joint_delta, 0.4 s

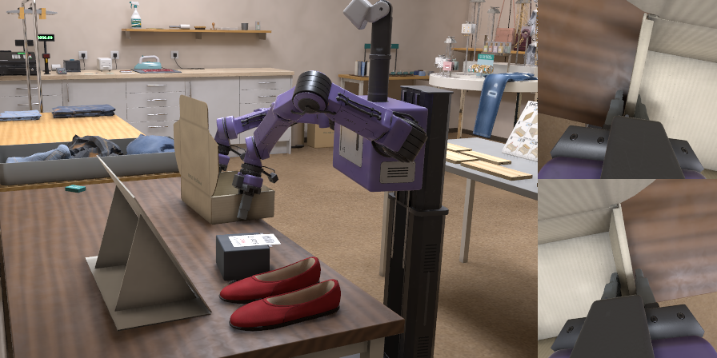R joints 80 65 95 111 -83 -90 63, 529 -278 843, 31 -2 -95, 20 -98 9, 29. L joints 120 1 51 100 -61 -70 120, 470 5 823, 28 16 -95, 22 -97 -10, 18. Torso joints 668. Base. Camera 811 1801 1379, -23 -95 -24, -97 23 2

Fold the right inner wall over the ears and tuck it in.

R458483496478431519506489 L493482494482513481495494 T497 B500500500
